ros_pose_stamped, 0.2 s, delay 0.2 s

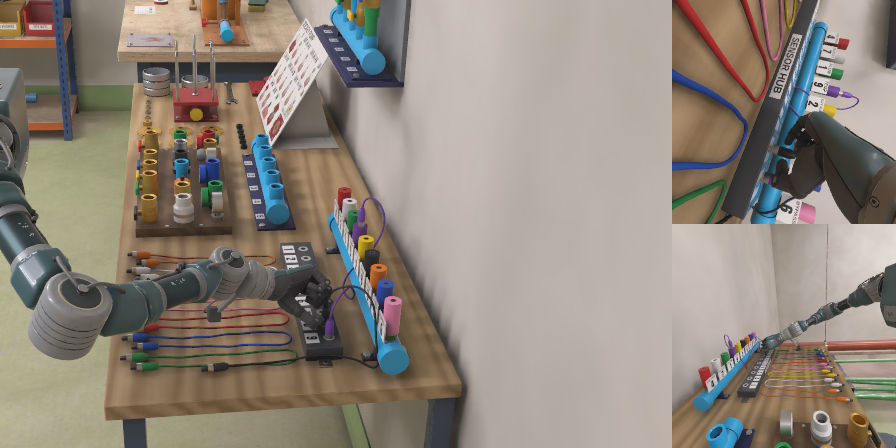R 647 -211 44, 76 -41 -50, 48 88 0, 13, tips 17 28 106, 17 67 108, 6 44 70, -10 40 61, -22 40 56. Base. Camera 369 -1564 915, 18 88 -44, 98 -18 5
pose: {position: {x: 0.6467, y: -0.2108, z: 0.0440}, orientation: {x: 0.215, y: 0.840, z: -0.122, w: 0.483}}
gripper: {position: 0.0126}
thumb: {thumb_x: 0.0165, thumb_y: 0.0278, thumb_z: 0.1060}
index: {index_x: 0.0173, index_y: 0.0667, index_z: 0.1076}
middle: {middle_x: 0.0065, middle_y: 0.0441, middle_z: 0.0695}
ring: {ring_x: -0.0098, ring_y: 0.0404, ring_z: 0.0615}
little: {little_x: -0.0218, little_y: 0.0401, little_z: 0.0563}
base: {forward: 0.0000, left: 0.0000, turn_left: 0.000}

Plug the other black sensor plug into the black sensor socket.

pose: {position: {x: 0.5988, y: -0.1870, z: 0.0708}, orientation: {x: 0.197, y: 0.871, z: -0.115, w: 0.435}}
gripper: {position: 0.0127}
thumb: {thumb_x: 0.0167, thumb_y: 0.0278, thumb_z: 0.1059}
index: {index_x: 0.0168, index_y: 0.0674, index_z: 0.1082}
middle: {middle_x: 0.0065, middle_y: 0.0441, middle_z: 0.0732}
ring: {ring_x: -0.0098, ring_y: 0.0408, ring_z: 0.0655}
little: {little_x: -0.0217, little_y: 0.0400, little_z: 0.0588}
